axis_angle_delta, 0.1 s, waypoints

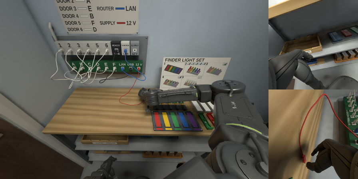R 537 -309 857, 35 -61 -71, 87 50 0, 12, tips 13 22 104, 13 57 105, 5 36 62, -8 34 55, -18 33 50. L 265 16 661, -23 -32 -92, -97 13 20, 81, tips 13 10 103, 18 -89 104, 3 -90 105, -11 -90 102, -24 -88 86. Base. Head -24 40. Camera 129 -36 1326, 70 -31 -64, -41 -91 0

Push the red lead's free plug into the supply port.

right position: 0.3 -0.3 -2.4; rotation: -0.67 -0.54 0.51 0.3; gripper: 1.2; thumb: 0.0 0.0 0.0; index: 0.0 0.0 0.0; middle: 0.0 0.0 -0.1; ring: 0.0 0.1 0.0; little: 0.1 0.0 -0.2
left position: 0.0 0.0 0.0; rotation: 0.69 0.68 0.27 0.3
base: 0.0 -0.1 0.0
head: 0.9 0.2
